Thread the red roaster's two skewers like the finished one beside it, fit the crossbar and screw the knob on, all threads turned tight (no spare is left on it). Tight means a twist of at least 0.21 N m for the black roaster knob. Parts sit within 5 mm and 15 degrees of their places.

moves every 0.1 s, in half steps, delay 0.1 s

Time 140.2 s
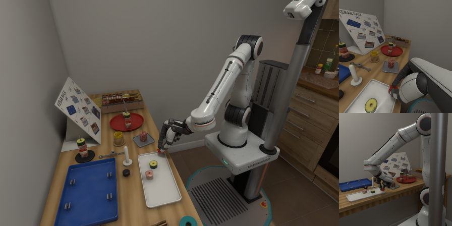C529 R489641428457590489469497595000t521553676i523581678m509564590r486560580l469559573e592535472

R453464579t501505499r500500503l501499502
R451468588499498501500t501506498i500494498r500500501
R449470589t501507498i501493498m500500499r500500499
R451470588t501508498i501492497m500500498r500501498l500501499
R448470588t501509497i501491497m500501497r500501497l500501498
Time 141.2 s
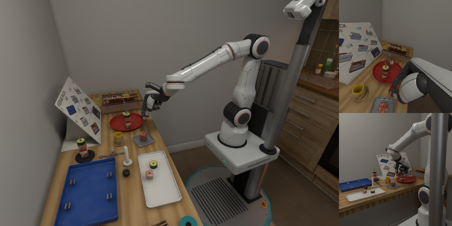C529 R464624472459590486467499594000t521554676i523581678m509564590r486561580l469559573e599535477

R448470588500500503500
R448470588
R448470588
R448470588501500501500
R448470588
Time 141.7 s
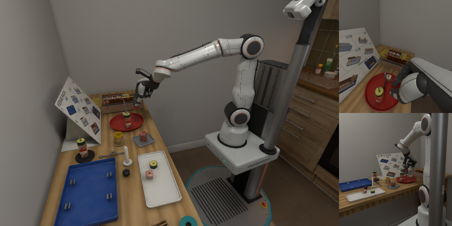C529 R448615498459590485466500594000t520554676i523581678m509564590r486561580l469559572e589535475

R450472585
R450472582500500503500
R458476568
R472484548
R485490525501502501500
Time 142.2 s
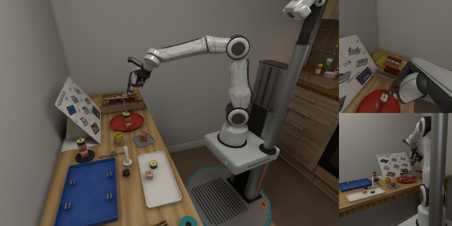C529 R436608519459590484465501594000t520554676i523581678m509564590r486561580l469559572e577537479

hold
Rt501509497i501492497r499501499
R501500499t501506498i501496498r499501500
Rt501505499m500499502r500499502l501499502
Rm500499503r500499503l501499503
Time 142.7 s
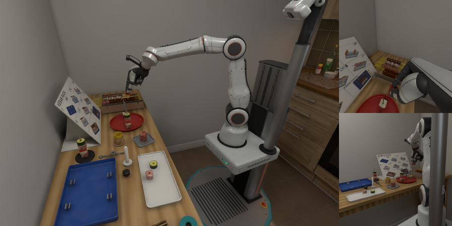C529 R434608521459590485466500594000t520554676i523581678m509564590r485561579l468559572e576537479

Ri500496499m500499504r500499503l501499503
Rr500499502
hold
hold
hold
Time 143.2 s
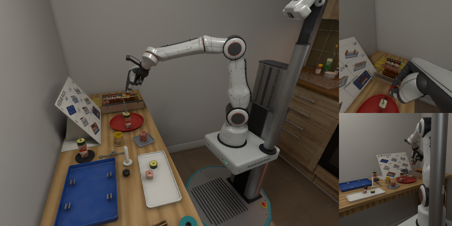C529 R434608521459590485466500594000t521554677i522582678m510563594r486559584l469558576e576537479

hold
R503498497
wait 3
R497500494
R493502488
R484506479
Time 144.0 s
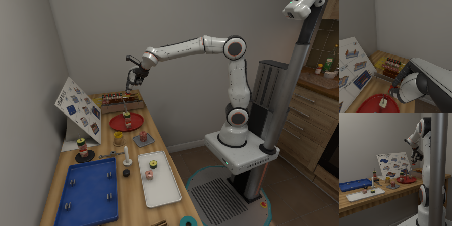C529 R434608521459590485466500594000t521554677i522582678m510563594r486559584l469558576e576537479

R479510472
R481514474
R487516482
R494518492
R500522497
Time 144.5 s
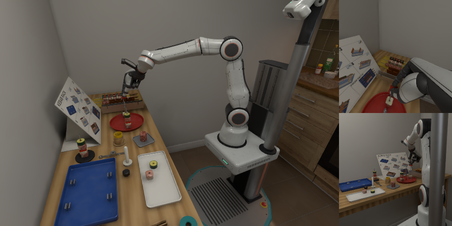C529 R429612514459590485466500594000t521554677i522582678m510563594r486559584l469558576e571538479

R503534500
R503548500
R503564500m500500501r500500501l501500501
R503572500t500506498i501494498r500501500l501500500
R503572500t500507498i501493498m500500499r500501498l501501499
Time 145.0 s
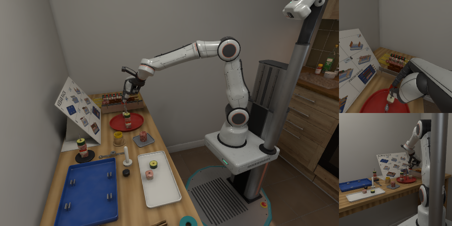C529 R429625514459590485466500594000t521554677i522583678m510563594r486559584l469558576e568539479

R503562500t501508498i502492498m500501497r500501497l500501498
R504544501t501509497i501491497m500501496r500501497l500501498
R503524500t501508497r500501497l500501498
R503508500t501509497i501491497m500500498
R503502500t500508498i501492498
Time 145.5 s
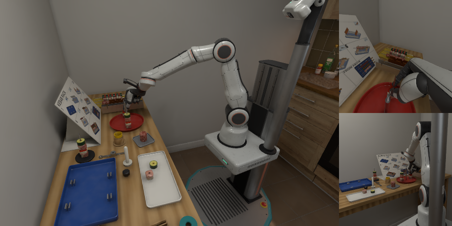C529 R429637514459590485466500594000t521554677i522582678m510564591r486561581l469559573e564540480

Rt500507498i501493498
Rt500504499i500496499m499500501r499500501l501499501
Rm499499502r500499502l501499502
Rt500502499i500497499m500500503r500498503l501498503
Rt500497500i500500499m500496506r500497505l501499505
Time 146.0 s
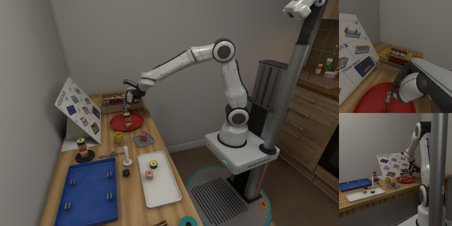C529 R429638514459590485466500594000t521554677i522582678m509563591r486560582l469558574e564540480

Rt500494500i500502500m500499507r500498509l501498509
Rm500500506r500500506
Rm500500504r500501505l500499505
Rm500500503r500500503
R501498501m500500503
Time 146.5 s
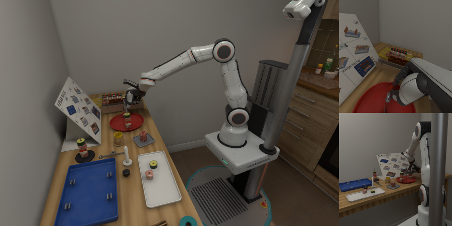C529 R429638514459590485466500594003t521548677i522584678m509561600r486558591l469556584e564540480

Rm500500503r500499502l501500501
R501494501m499500503
R506488503m499500503
R520472508m500501502
R537456510t500498500i499503500
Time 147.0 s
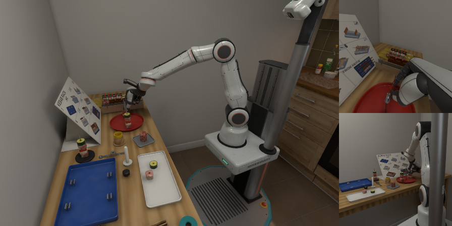C529 R430636515459590485466500594003t521548677i523584678m509561605r486557594l470556585e566540480

R550448500499500501500t500492500i499508500
R555452480t500488500i499512500
R553466446499500501500
R548480416500500503500
R545490402499500504500
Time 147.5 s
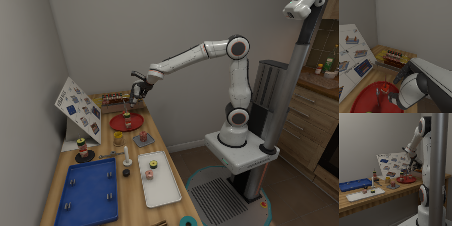C529 R441625511457589485466500594020t521538677i522595678m509562605r486557594l470556585e581536477

R542492402497500503500
R545498399497500503500
R545502399497500503500
R543508401497500503500
R542510402
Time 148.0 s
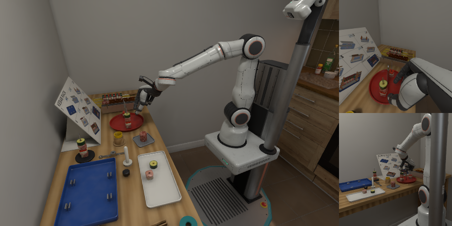C529 R454624481452587485468499595022t521536677i522597678m509562605r486557594l470556585e596535475

R543514401496498502500
R545518402494498503500
R545518402497498503500
R542516402497500503500
R543518401497500503500
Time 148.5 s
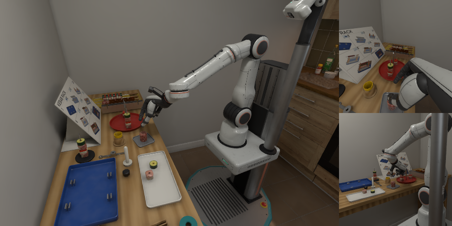C529 R465627457449585484468499595022t521536677i522597678m509562605r486557594l470556585e598535477

R543518401497498503500
R545518399496498502500
R543518401496498502500
R542518402497498503500
R543518401496498504500
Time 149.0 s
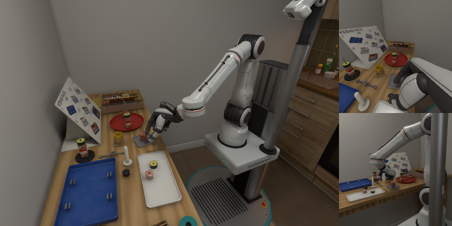C529 R478632428445582483469499595022t521536677i522597678m509562605r486557594l470556585e591535472

R543518401
R542518402497500503500
R541516404497500503500
R538514412497498503500
R530510435
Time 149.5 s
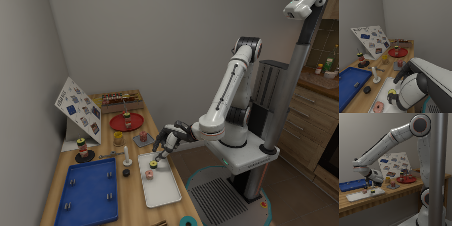C529 R488636404442580483471499596022t521536677i522597678m509562605r486557594l470556585e585537460

R520508458497498500500
R508504480
hold
hold
hold
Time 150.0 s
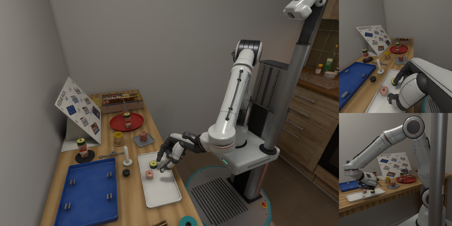C529 R492638393441579482470499595022t521536677i522597678m509562605r486557594l470556585e584538454

hold
hold
R500498506
hold
hold
hold
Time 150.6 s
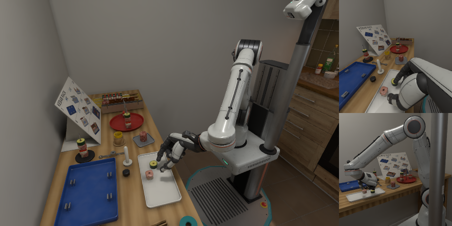C529 R492638394441579481470500595022t521536677i522597678m509562605r486557594l470556585e584538455

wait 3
R493504499
R483510498
R469520493
R456528489
R456532489
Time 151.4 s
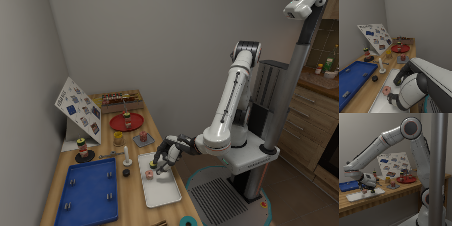C529 R487641392442579482470500595022t521536677i522597678m509562605r486557594l470556585e582539451

R464532491
R480524495
R494516500499498501500
R502506504
hold
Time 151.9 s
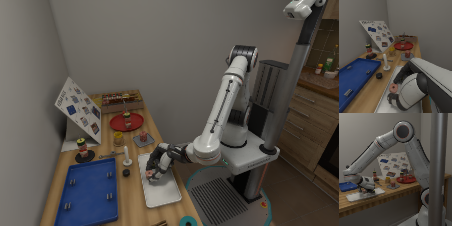C529 R481648390441579481469500595022t521536677i522597678m509562605r486557594l470556585e576542445

hold
Rt500504500i500496500
Rt500506500i500494500
Rt500506500i500494500
Rt500504500i500493500
Rt500501500i500497499
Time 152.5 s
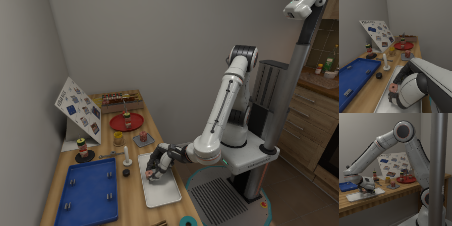C529 R481648390441579481469500595015t521541677i522592679m509562605r486557594l470556585e576542445

Rt501504499i501494498m500500498r500500499l500500498
Rt501509497i501491497m500499495r500500496l500500496
Rt501511497i501491497r500500496l501500496
Ri501490498m500500495r500500496l501501496
Rm500500495r500500496l501501496
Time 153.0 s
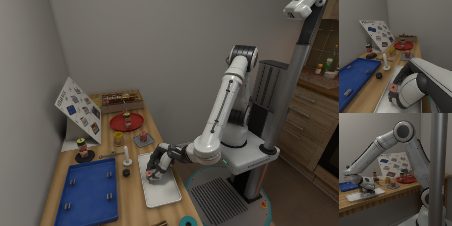C529 R481648390441579481469500595012t522542676i522589678m509561601r486557590l470556581e576542445

Rr500500496
Rm500500496r500501496l500501497
Rm500500496r500501496l500501497
R500496503
R500480503t500510498m500500496r499501496l500501497
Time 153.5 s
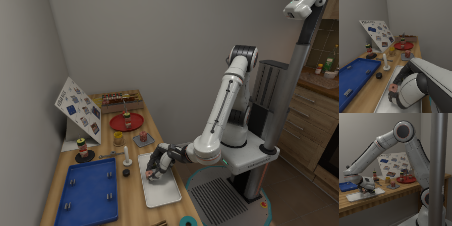C529 R481648390441579481469500595013t522542676i522589678m510562594r486558584l470558576e576542445

R499460504
R494446519m500501497r499502498l500501498
R487442540
R478450567m499502499r500502499
R472460586500498500500
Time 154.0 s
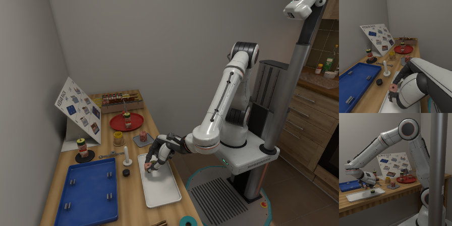C529 R479638395441579481469500595013t521542676i522589678m510563590r486559580l469559573e579539452

R468466593
R468466593499500501500
R466466595
R468466596501500501500
R468466596501500501500
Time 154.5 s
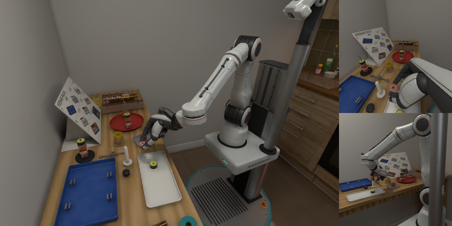C529 R469627422442579479467501594014t521542676i522589678m509564589r486560580l469559572e589535471

R468466593501500501500
R468466593501500501500
R468466593501500501500
R468466593501500501500
R468466593
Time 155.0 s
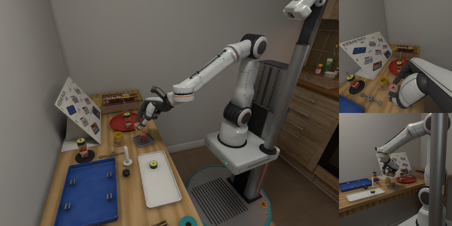C529 R461618447443579478465501594014t521542676i522589678m509564589r486560580l469559572e599535477

R466466595501500501500
R466466595
R468466593501500501500
R466468592
R466472592501500501500
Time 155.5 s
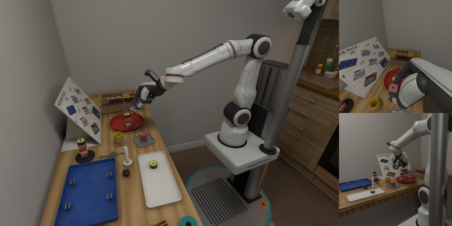C529 R453610470443579477463501593014t521542676i522589678m509564589r486560580l469559572e602535477

R466478595
R466484597500500503500
R465492596
R464500597501500501500
R465506596
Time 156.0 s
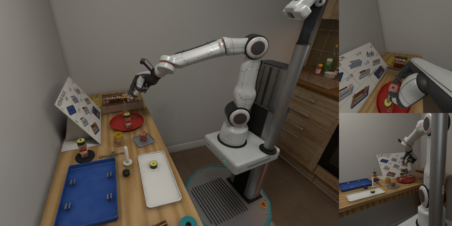C529 R442605499443579476462501592014t521542676i522589678m509564589r486560580l469559572e594535475

R468508593500500500500
R470508584
R478506564
R486504542
R494500519
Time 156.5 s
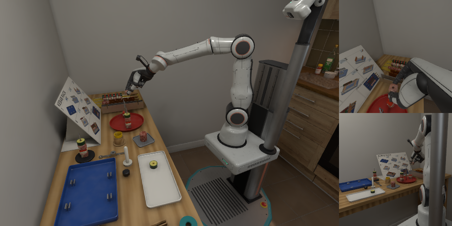C529 R435607520444579475461501592014t521542676i522589678m509564589r486560580l469559572e583536478

R497500506501500501500
R500498500
hold
R501498499501502501500
hold
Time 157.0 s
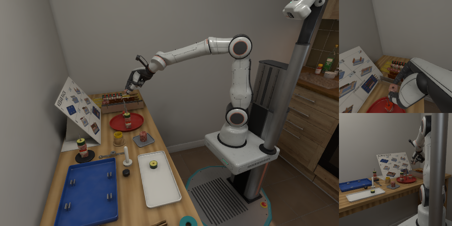C529 R434607522444579475461501592014t521542676i522589678m509564589r486560580l469559572e583536479

hold
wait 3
R503500497
hold
hold
hold
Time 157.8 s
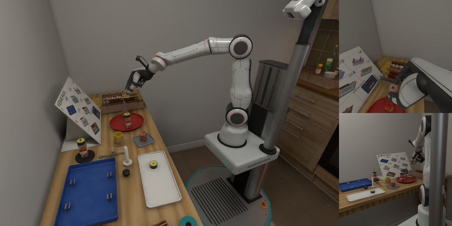C529 R434608521443579476461500592014t521542676i522589678m509564589r486560580l469559572e583536478

R497500494
R493502488
R487508479
R481510474500498500500
R482514475
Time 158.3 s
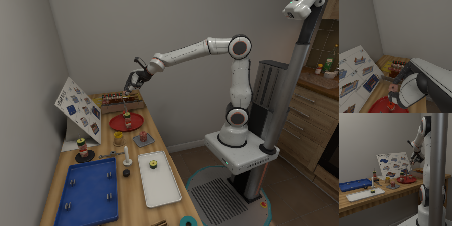C529 R432609518443579476461500592014t521542676i522589678m509564589r486560580l469559572e582536478

R487516482
R494518489
R500520497
R503530500
R501542501
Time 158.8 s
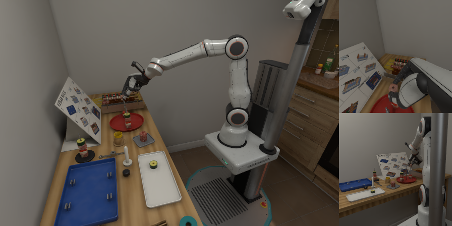C529 R429614515443579476460500592014t521542676i522589678m509564589r486560580l469559572e578536479

R503558500
R503568500
R503566500
R503558500
R503538500
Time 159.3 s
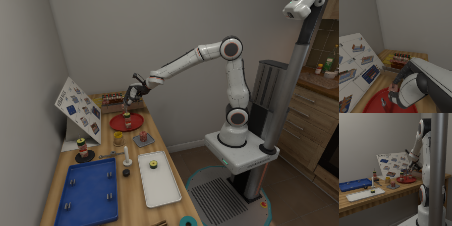C529 R429631515443579475460500592013t521542676i522590679m509564589r486560580l469559572e573538480

R503522500
hold
R501500499
hold
hold
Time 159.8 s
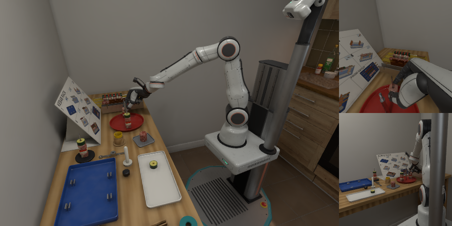C529 R429635515443579476460500592013t521542676i522590679m509564589r486560580l469559572e570538481

Rt501507499i501492498
R503498500t500502499i500497499
Rt500499500i500501500
Rt500499500i500501500
Rt500498500i500502500
Rt500498500i500502500
Rt500496500i500505500m500499502r500499502l500499502
Rt500497500m500501505r500496504l500499504
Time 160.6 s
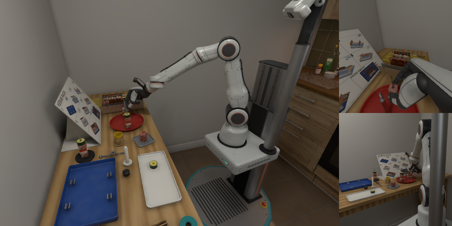C529 R429635515443579476460500592018t521539677i522593679m509564589r486560580l469559572e570538481

Rt500499500i499502499m500500507r500498508l500498504
Ri500500499m500496508r500499506l501498508
Rm500498509r500500504
Ri500499500m500500507r500500503l500501504
R501498499m500502505r500500503l501500502
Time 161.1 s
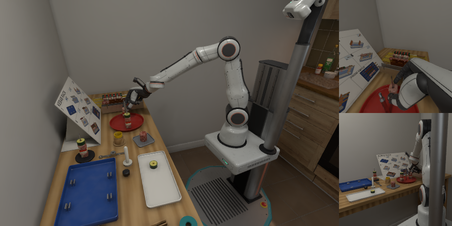C529 R429635515443579476460500592020t521537677i522597678m509561600r486557588l469556581e570538481

Rm500500503r500500503
Rr500500503l501499501
R506492500r500500503l500499501
R510484501l500499501
R524466509
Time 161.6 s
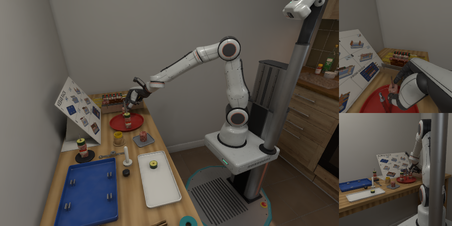C529 R430634515443579476460500592020t521537677i522596678m509561605r486557593l470556584e571538481

R540452513500502500500t500497500i500502500
R552450497500504500500t501496500i500503500
R556458470500508500500
R552474436497514500500t500499500
R547484412499520501500
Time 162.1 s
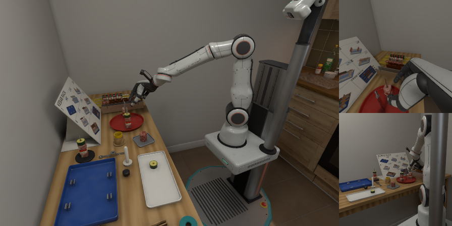C529 R442623512442578478465500594025t522534677i522599678m509562605r486557594l470555584e585535477

R545492405500520500500
R545496402500520500500
R545500402499520501500
R545506402499520501500
R545512402500520500500
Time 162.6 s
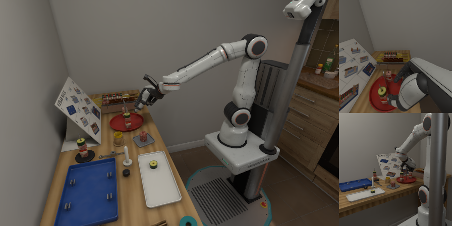C529 R455622484436576492488500599025t521534677i522599678m509562605r486557594l470555584e597535476

R542518402500518500500
R542520402499518501500
R543522404499520501500
R542522405499520501500
R541522404499520501500
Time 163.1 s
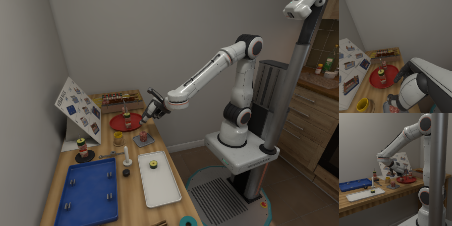C529 R466626462434575505506499600025t521534677i522599678m509562605r486557594l470555584e590535473

R542522402499520501500
R543522404499518501500
R543522404499518501500
R542522405499520501500
R542522405499520501500
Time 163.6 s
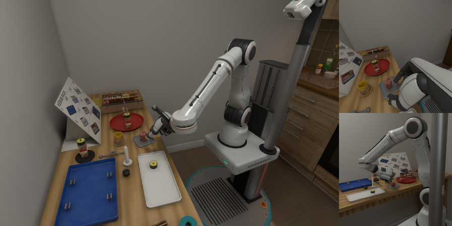C529 R479632433435574519528499596025t521534677i522599678m509562605r486557594l470555584e576539455

R542522405499520501500
R543522404500520503500
R541522407500520503500
R539522408499518501500
R537520417499516501500
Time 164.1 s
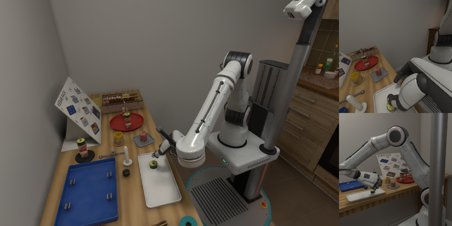C529 R491638408439573532546499589025t521534677i522599678m509562605r486557594l470555584e568550434

R526514440499512501500
R517508464499508501500
R509502484
hold
hold
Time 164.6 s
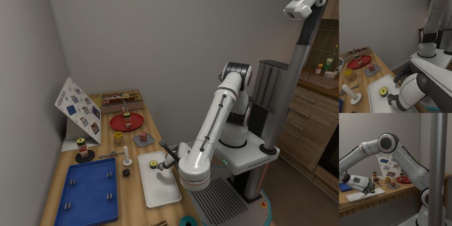C529 R495640399441572536553500585025t521534677i522599678m509562605r486557594l470555584e566555426

R499500501
hold
hold
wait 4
R500496506
hold
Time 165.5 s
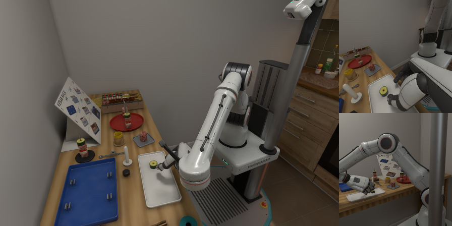C529 R495641399441572536552500585025t521534677i522599678m509562605r486557594l470555584e566555426

R502498504
hold
hold
R493502507
R485508513
R470516521
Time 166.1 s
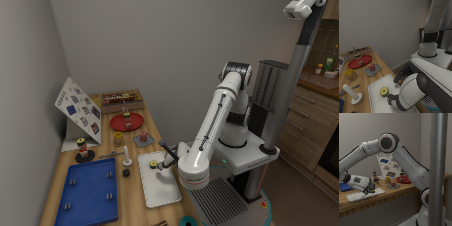C529 R493642400441572536552500585025t521534677i522599678m509562605r486557594l470555584e565555427

R461522527
R460528528
R467528524
R481524515
R495516506
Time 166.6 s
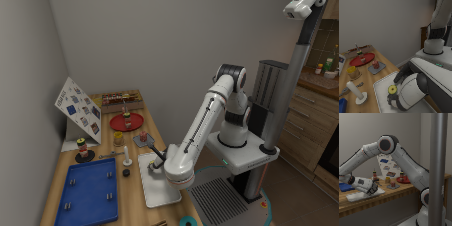C529 R484648406441572536552500585025t521534677i522599678m509562605r486557594l470555584e561557427

R501506501499500501500
hold
R502498504500500500500
Rt500503500i500497500
R500498503t500505500i500495500
Rt500505500
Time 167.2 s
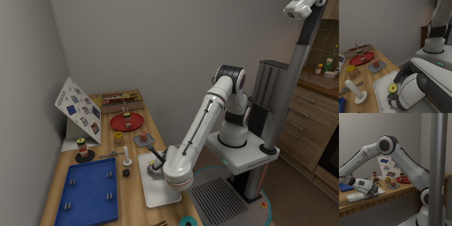C529 R484650406441572536552500585023t521535677i522598678m509562605r486557594l470555584e560558426

Rt500504500i500495500
Rt500504500i500495500
Rt500501500i500498500
Rt500504499i500495499m500500499r500500498l501500499
Rt501508498i501492498m500500495r500500496l501501496
Rt501510497i501491497r500500496
Rt501511497i501489497m500500495r500500496l501501496
